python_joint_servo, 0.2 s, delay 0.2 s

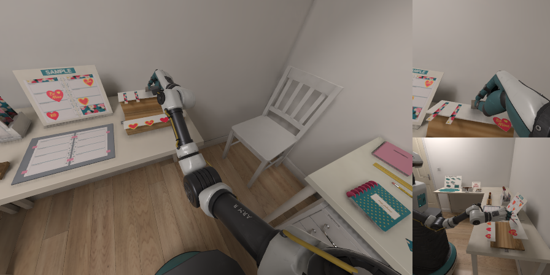R joints 62 -6 73 20 -36 7, 828 -102 952, 68 49 -54, 69 -18 70, 0, tips 14 33 124, 18 45 123, 6 44 72, -10 40 63, -21 39 57. Torso joints 174. Base. Head -26 34. Camera 178 -41 1262, 60 -36 -71, -43 -90 9
arm.servo_j([1.085, -0.107, 1.277, 0.348, -0.628, 0.116])
arm.gripper.move(0.000)
arm.move_thumb(0.014, 0.033, 0.124)
arm.move_index(0.018, 0.045, 0.123)
arm.move_middle(0.006, 0.044, 0.072)
arm.move_ring(-0.010, 0.040, 0.063)
arm.move_little(-0.021, 0.039, 0.057)
torso.move(0.174)
base.move(0.000, 0.000, 0.000)
head.move(-0.452, 0.599)

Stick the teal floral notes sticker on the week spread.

arm.servo_j([1.122, -0.108, 1.285, 0.323, -0.670, 0.148])
arm.move_thumb(0.017, 0.038, 0.123)
arm.move_index(0.018, 0.043, 0.123)
arm.move_middle(0.006, 0.044, 0.069)
arm.move_ring(-0.010, 0.040, 0.061)
arm.move_little(-0.021, 0.040, 0.055)
head.move(-0.450, 0.599)
